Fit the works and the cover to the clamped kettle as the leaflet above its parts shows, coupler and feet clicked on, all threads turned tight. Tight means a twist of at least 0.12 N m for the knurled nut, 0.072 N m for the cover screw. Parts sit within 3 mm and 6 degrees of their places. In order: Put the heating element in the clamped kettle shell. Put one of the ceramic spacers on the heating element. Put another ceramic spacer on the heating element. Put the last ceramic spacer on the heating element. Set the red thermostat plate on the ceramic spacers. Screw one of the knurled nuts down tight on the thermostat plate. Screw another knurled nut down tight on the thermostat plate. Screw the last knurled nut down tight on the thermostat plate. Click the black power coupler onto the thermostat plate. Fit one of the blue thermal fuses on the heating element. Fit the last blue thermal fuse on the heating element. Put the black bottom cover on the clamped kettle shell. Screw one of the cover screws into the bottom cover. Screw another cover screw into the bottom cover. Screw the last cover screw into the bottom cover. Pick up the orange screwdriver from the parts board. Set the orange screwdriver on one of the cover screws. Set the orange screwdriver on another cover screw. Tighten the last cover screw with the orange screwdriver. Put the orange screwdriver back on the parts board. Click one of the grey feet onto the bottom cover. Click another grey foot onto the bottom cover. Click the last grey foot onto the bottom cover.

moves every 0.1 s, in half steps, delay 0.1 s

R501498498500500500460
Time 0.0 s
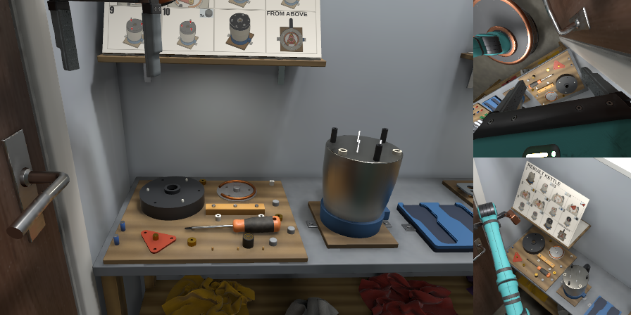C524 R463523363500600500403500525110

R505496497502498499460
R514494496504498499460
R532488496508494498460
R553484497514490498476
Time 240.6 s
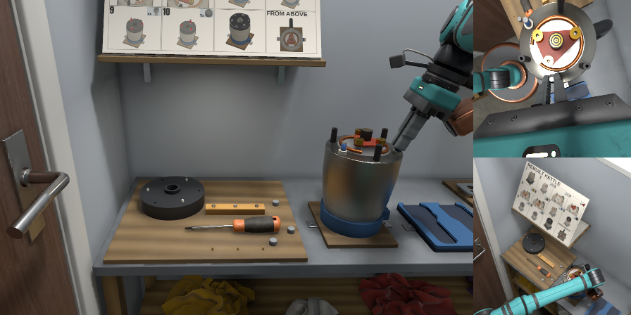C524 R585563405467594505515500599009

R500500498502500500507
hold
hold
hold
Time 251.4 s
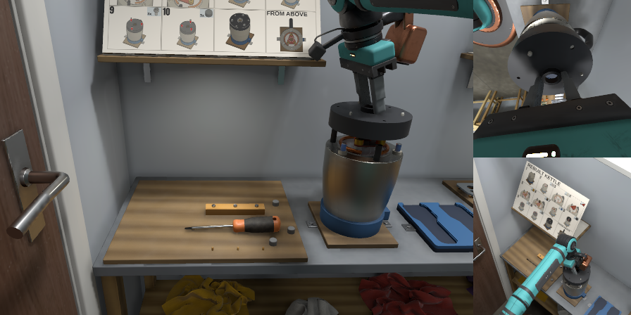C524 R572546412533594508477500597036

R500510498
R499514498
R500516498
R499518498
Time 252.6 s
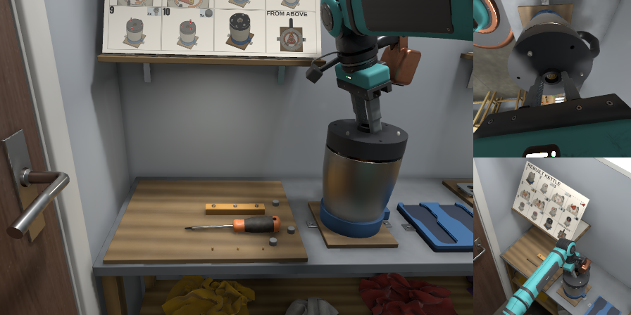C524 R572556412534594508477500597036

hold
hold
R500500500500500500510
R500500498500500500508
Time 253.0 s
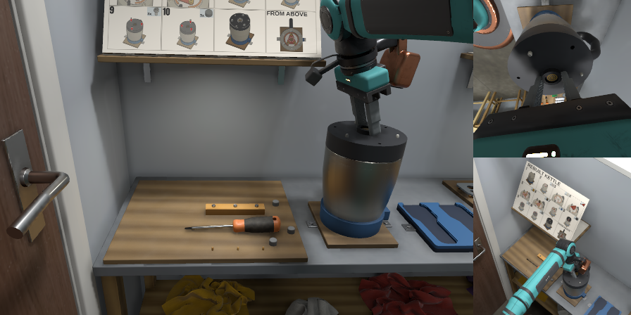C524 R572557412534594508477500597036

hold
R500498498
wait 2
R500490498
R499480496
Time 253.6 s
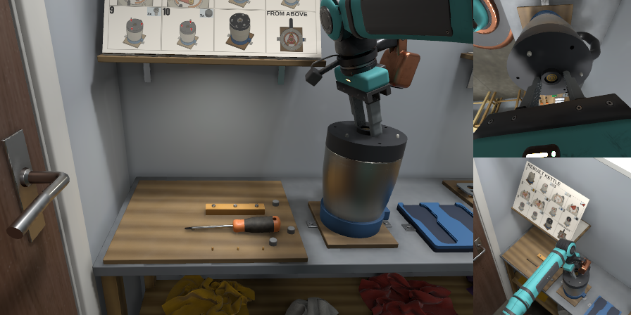C524 R572557412534594508477500597044

R493468486501496502500
R485462476501490502500
R467466465501482502500
R448480460501474502479
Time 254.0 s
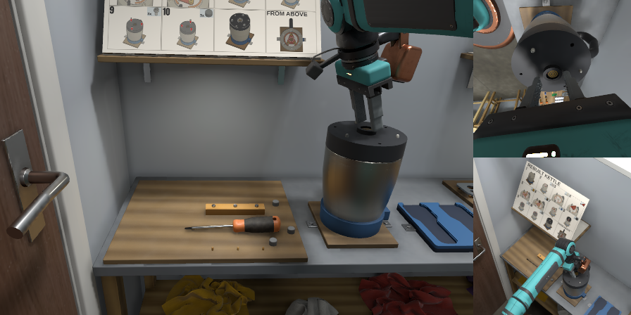C524 R571553411533594509475500597044

R423500457501466502500
R403520456501458503500
R390544462499450504500
R386566470498446504500
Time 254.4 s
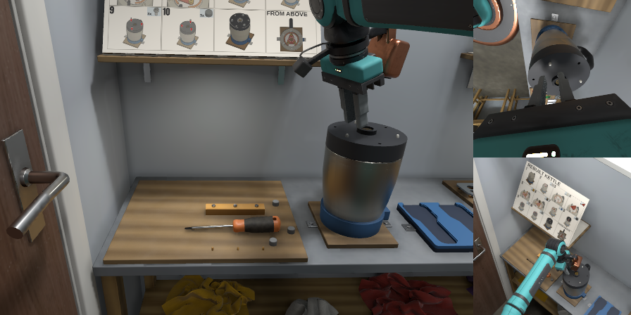C524 R560552405530594515459499591023

R390586484498442504500
R396598494498440503500
R406608511496436505500
R412612525495430506500
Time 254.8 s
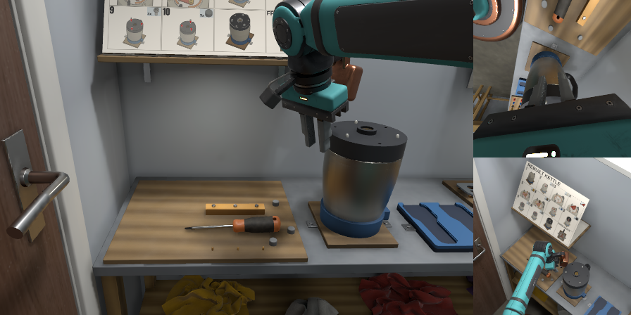C524 R542565401523595523432499573023

R420612543490424507500
R427608559488420507500
R434604570485424506500
R444598572485430504500
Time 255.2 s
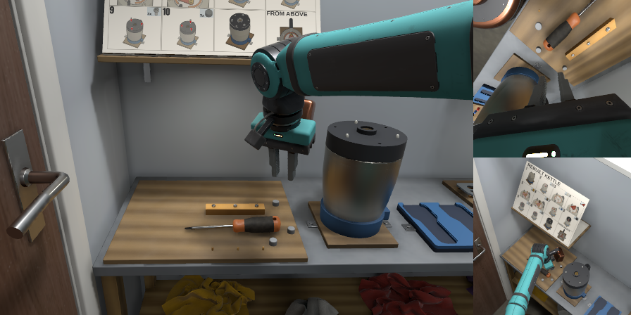C524 R528583407511596525408500540023

R454588562489444503500
R465574548490456502500
R477554529494472501500
R487536517496484500500
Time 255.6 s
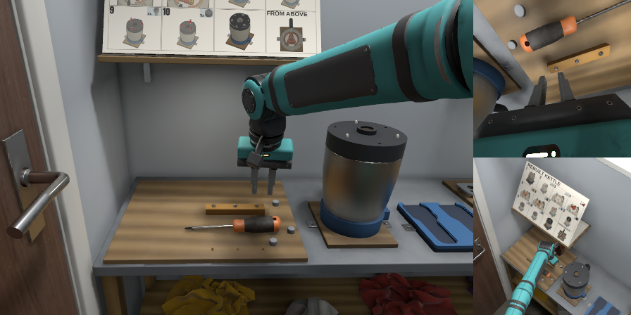C524 R520598418501598519400500505023

R494520506
hold
hold
hold
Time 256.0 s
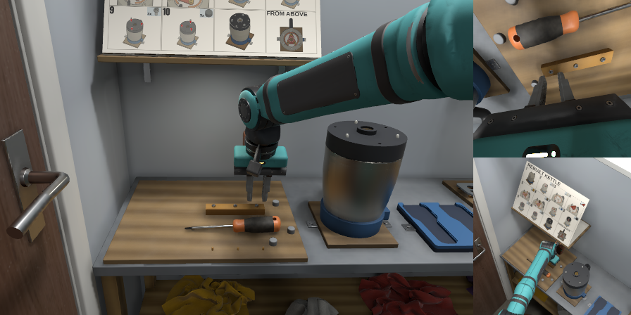C524 R518604420500599517400500498023

R502504498
R502512498500498500500
R500518498
R500518498
R500512498
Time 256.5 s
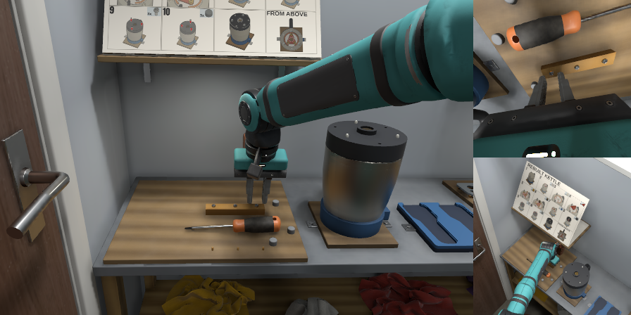C524 R518605420500599517400500498023

hold
hold
R500498498502500500477
hold
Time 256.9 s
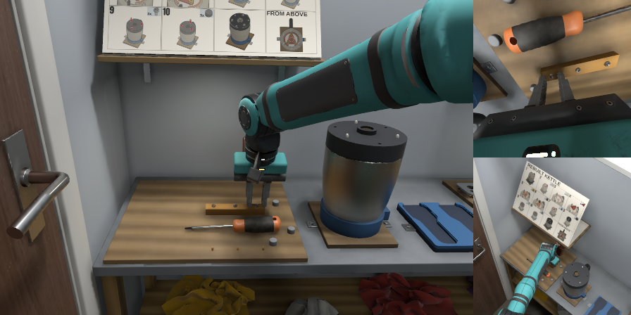C524 R518607420500599517400500497023

hold
hold
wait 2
R502492498
R502484498
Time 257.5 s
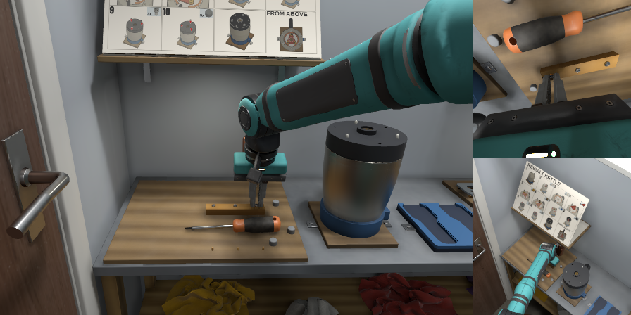C524 R518607420500598518400500497008

R502474498
R502466496
R506458490500494500500
R513450480500486500500
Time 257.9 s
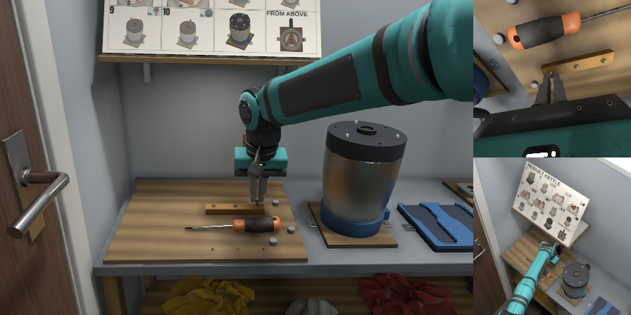C524 R518603420500598518400500497008

R523444465502476500500
R533440452502468500500
R542436442504462500500
R545434438504458499500
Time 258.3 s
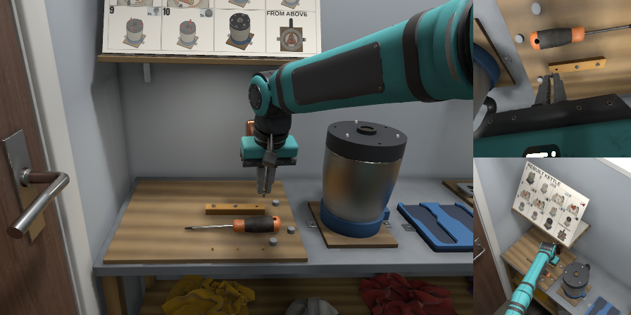C524 R522594414497598518401500483008

R547434438504454499500
R547432440504454499500
R548430446503454499500
R547426455503454499500
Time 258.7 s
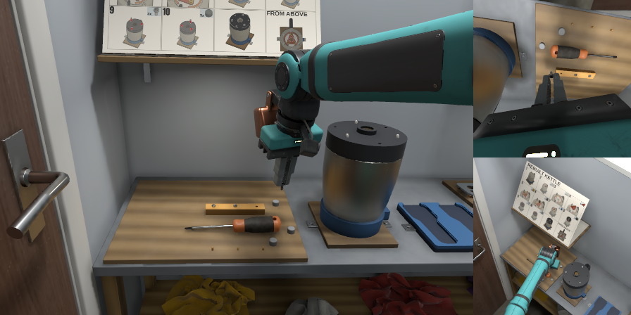C524 R530583404492598520409501458008

R547424463500452500500
R548420473498452499500
R548418482498452499500
R550414491497452498500
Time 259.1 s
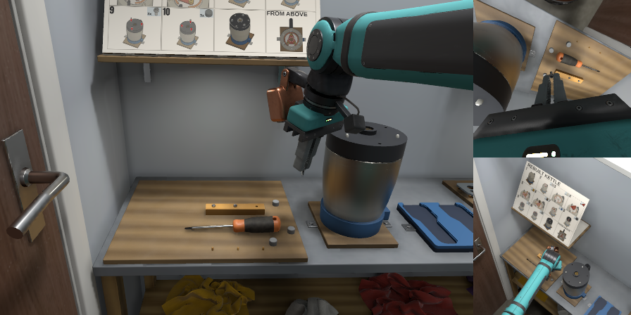C524 R538571399487598517424501435008

R554414500497452497500
R561414508497454497500
R565424516497456497500
R570436521497458500500
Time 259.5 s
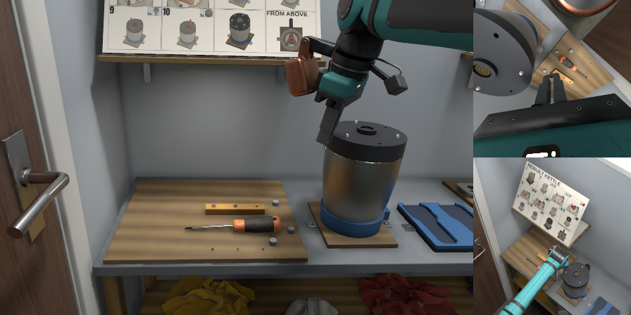C524 R547557399484598512444501417008

R577452529497458499500
R589466538497456499500
R601480550498454496500
R606490562499454496500
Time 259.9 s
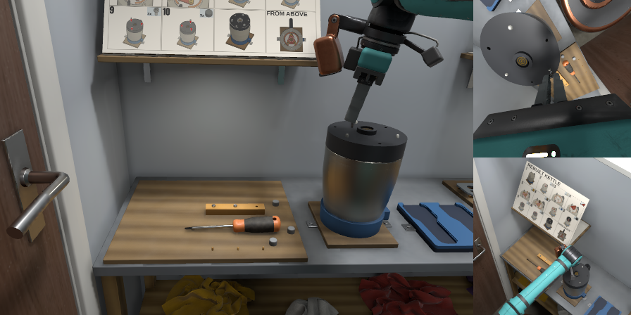C524 R560549404482598507467500406008

R602500571499458496500
R593506570500462498500
R576514562500470498500
R556520548500476498500
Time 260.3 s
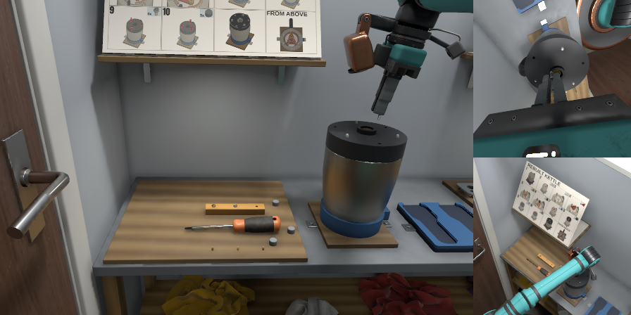C524 R577549415482598502490500400008

R534524530
R515524513
R504516502
hold
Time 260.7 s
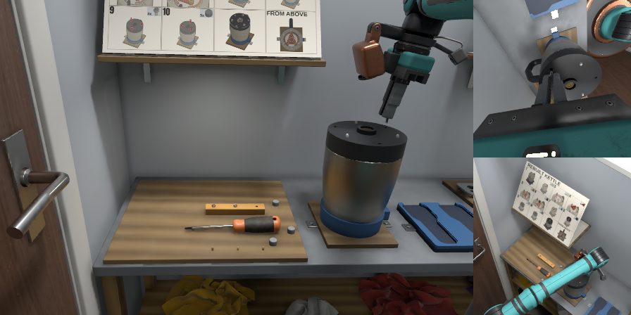C524 R583553421482598500498499400008

hold
hold
R500502498
R500506498
R500510498
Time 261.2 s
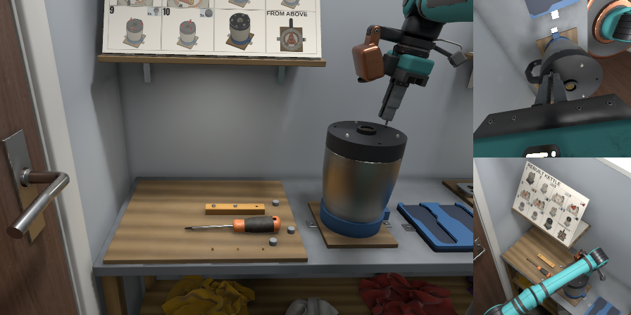C524 R583554421482598500498500400008

R500512498
R498514498
R498514498
R498510498
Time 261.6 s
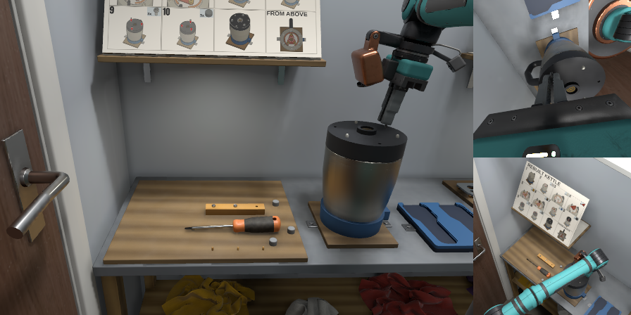C524 R583556421482598500498500400008

R500504498
hold
R500500498500498500500
hold
hold
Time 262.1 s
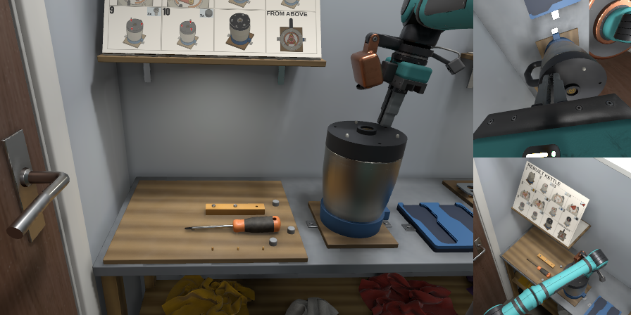C524 R583557421483598500498500400008

hold
R500500500500546500500
R500500502500590500500
R500500504502626500500
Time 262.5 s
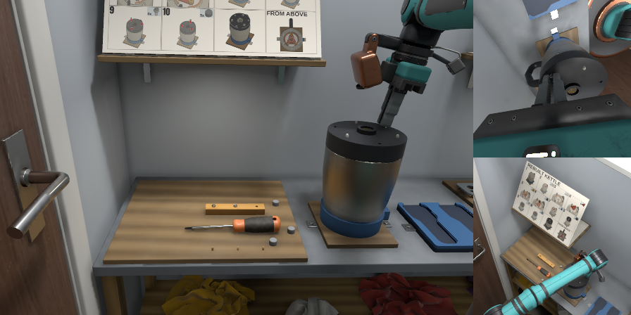C524 R583557421483598502488500401008

R503500504500634500500
R503500503500636500500
R504500502500634500500
R504500501500632500500
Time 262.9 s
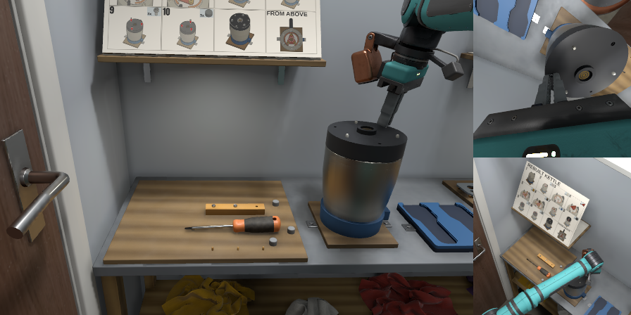C524 R583557422489599513423500436008

R504500501500630500500
R505500498500630500500
R505500497500630500500
R504500496502630500500
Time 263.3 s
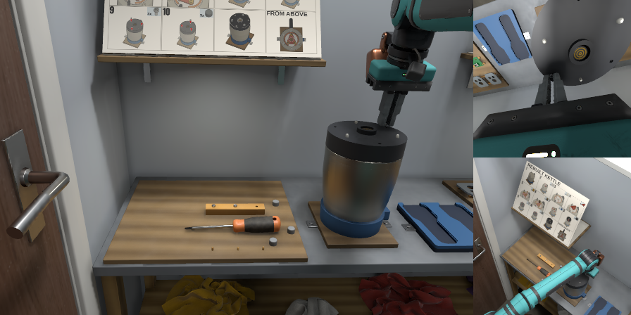C524 R584557422501599517400500506008

R505500495502628500500
R504500494500628500500
R503500494500630500500
R502500493500634500500
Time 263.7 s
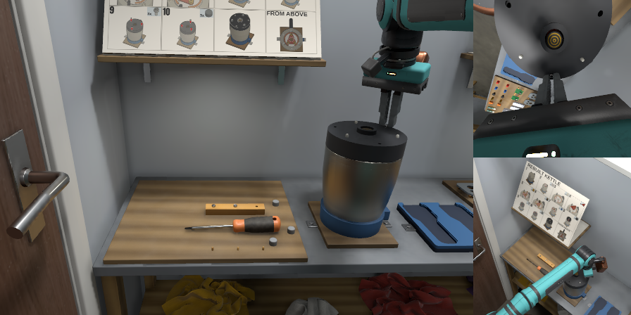C524 R585557422512599512431500572008

R501500493500636500500
R500500491500638500500
R498500491500640500500
R497500492500642500500
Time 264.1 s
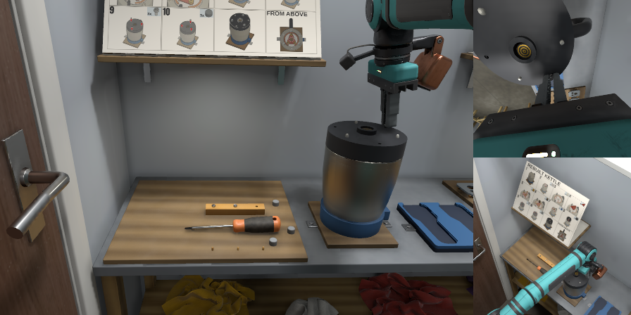C524 R586557421517599500501500600008

R495500493500642500500
R496500493500642500500
R494500494500642500500
R493500495500634500500
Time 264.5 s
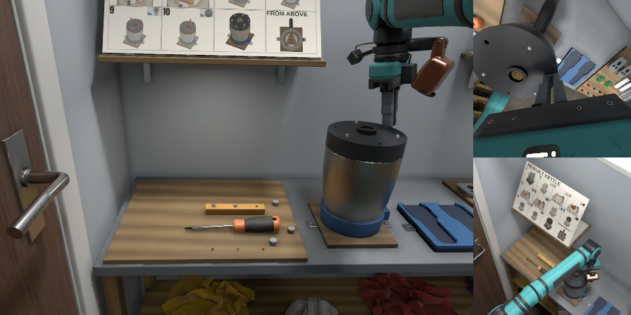C524 R585557419512599487574500567008

R495500496500604500500
R495500497500570500510
R496500499500536500507
hold
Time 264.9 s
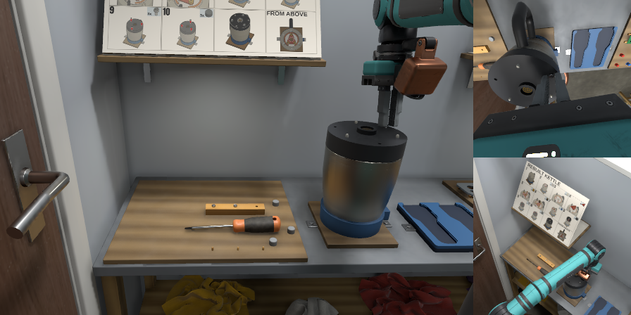C524 R584557419503599483599500516016

R500498498
R500498500504490501500
R500500504519454506500
R499502508533414512500
